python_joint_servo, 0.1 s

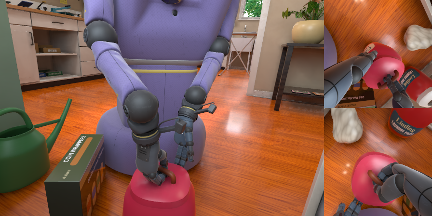R joints 41 1 -19 55 20 -73 63, 509 -114 230, -48 63 -62, 38 -49 -79, 0, tips 19 40 100, 26 52 105, 7 52 105. L joints 24 -3 -44 63 6 -21 164, 474 -72 257, 60 -78 -18, 11 -15 98, 26, tips 51 -88 63, 26 -129 85, 7 -129 85. Torso joints 11. Camera 925 -277 537, -90 32 -30, 32 95 4
right.servo_j([0.713, 0.022, -0.324, 0.958, 0.352, -1.270, 1.099])
right.gripper.move(0.000)
right.move_thumb(0.019, 0.040, 0.100)
right.move_index(0.026, 0.052, 0.105)
right.move_middle(0.007, 0.052, 0.105)
left.servo_j([0.417, -0.053, -0.764, 1.108, 0.107, -0.360, 2.865])
left.gripper.move(0.026)
left.move_thumb(0.051, -0.088, 0.063)
left.move_index(0.026, -0.129, 0.085)
left.move_middle(0.007, -0.129, 0.085)
torso.move(0.011)

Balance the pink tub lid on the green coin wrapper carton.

right.servo_j([0.731, 0.022, -0.305, 0.933, 0.399, -1.295, 1.065])
right.move_thumb(0.019, 0.048, 0.096)
right.move_index(0.026, 0.039, 0.099)
right.move_middle(0.007, 0.046, 0.103)
left.servo_j([0.420, -0.052, -0.768, 1.100, 0.114, -0.350, 2.864])
left.move_thumb(0.052, -0.088, 0.064)
left.move_index(0.026, -0.130, 0.086)
left.move_middle(0.007, -0.130, 0.085)
